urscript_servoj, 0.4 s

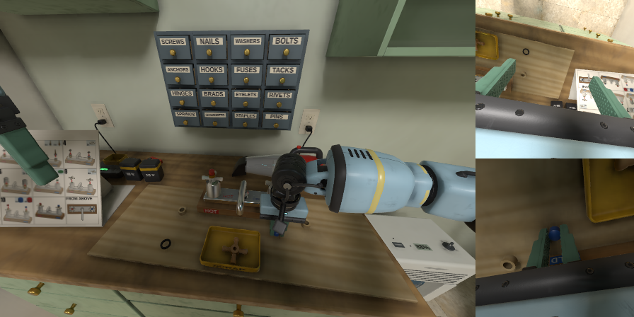R joints 121 23 -101 100 -85 81 -104, 476 -67 30, 0 0 -100, 0 100 0, 17. L joints 23 122 36 115 135 -102 41, 321 345 323, 0 0 -100, 0 100 0, 110. Torso joints 431. Base. Head 7 32. Camera 190 11 452, 84 11 -54, 12 -99 0
servoj([2.1034, 0.3996, -1.7616, 1.7394, -1.4859, 1.4095, -1.8219]) # right
rq_move(215) # right
servoj([0.4028, 2.1338, 0.6258, 2.0140, 2.3518, -1.7784, 0.7214]) # left
rq_move(0) # left
set_torso([0.431])
set_base([0.000, 0.000, 0.0000])
set_head([0.1249, 0.5669])

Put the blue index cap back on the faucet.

servoj([2.2158, 0.3834, -1.7006, 1.6575, -1.3561, 1.5118, -1.8907]) # right
rq_move(255) # right
servoj([0.3961, 2.1325, 0.6223, 2.0176, 2.3479, -1.7728, 0.7213]) # left
set_torso([0.433])
